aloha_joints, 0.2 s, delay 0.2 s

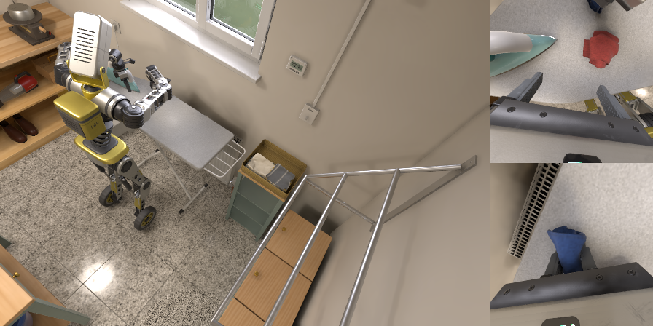R joints 78 -8 -98 50 -106 82 113, 518 42 898, 13 -16 -98, -78 -63 0, 27. L joints 70 54 -69 130 -102 95 42, 360 173 1017, 13 -7 -99, -50 -87 0, 104. Torso joints 474. Base. Camera -545 -996 2195, 57 17 -80, 50 -85 18
[1.226, 0.941, -1.199, 2.261, -1.773, 1.662, 0.734, 0.95, 1.365, -0.147, -1.713, 0.881, -1.856, 1.436, 1.978, 0.25, 0.474, 0.000, 0.000, 0.000]

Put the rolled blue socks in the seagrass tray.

[1.226, 0.941, -1.199, 2.261, -1.773, 1.663, 0.734, 0.95, 1.376, -0.140, -1.708, 0.896, -1.851, 1.446, 1.983, 0.22, 0.474, 0.000, 0.000, 0.000]
